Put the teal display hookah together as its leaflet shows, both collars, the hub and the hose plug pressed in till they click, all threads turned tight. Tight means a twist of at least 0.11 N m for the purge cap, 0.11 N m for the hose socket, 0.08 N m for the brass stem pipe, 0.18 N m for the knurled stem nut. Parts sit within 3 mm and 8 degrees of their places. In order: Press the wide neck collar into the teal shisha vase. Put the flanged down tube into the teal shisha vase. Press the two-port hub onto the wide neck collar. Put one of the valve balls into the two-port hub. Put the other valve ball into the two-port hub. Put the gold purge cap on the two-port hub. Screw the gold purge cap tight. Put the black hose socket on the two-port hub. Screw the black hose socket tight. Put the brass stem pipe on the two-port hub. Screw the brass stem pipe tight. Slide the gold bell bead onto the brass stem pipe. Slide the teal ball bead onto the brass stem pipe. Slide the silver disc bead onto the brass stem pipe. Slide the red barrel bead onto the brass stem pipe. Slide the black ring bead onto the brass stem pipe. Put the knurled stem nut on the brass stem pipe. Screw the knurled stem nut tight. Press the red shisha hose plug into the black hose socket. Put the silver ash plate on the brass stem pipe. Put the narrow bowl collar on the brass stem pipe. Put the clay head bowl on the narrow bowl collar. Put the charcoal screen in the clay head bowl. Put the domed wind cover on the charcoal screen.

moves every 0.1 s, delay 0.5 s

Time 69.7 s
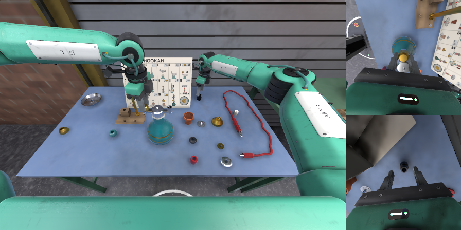C548 R543621411500600500551500586055e588553330 L465584340500600500523500597030e377517313 E500548

L500500499500526500500
L500500499501535500500e499507503
L500500499501544500500
L500500500500550500500
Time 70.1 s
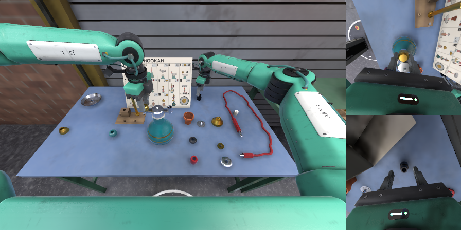C548 R543621411500600500551500586055e588553330 L465584340500600500534500594030e377518313 E500548

L500500500500553500500
L500500499500554499500e499512504
L500500499500554499500
L500500499501553500500
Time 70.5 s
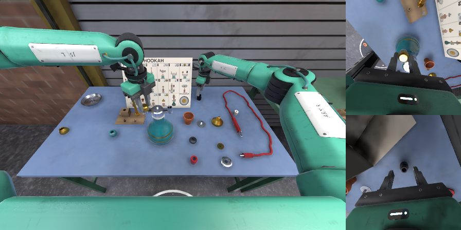C548 R543621411500600500551500586055e588553330 L465584340500600500574500567030e376521314 E500548

L500500500501553499500
L501500500500553499500e499511503
L501500499500554500500
L501500499500554500500
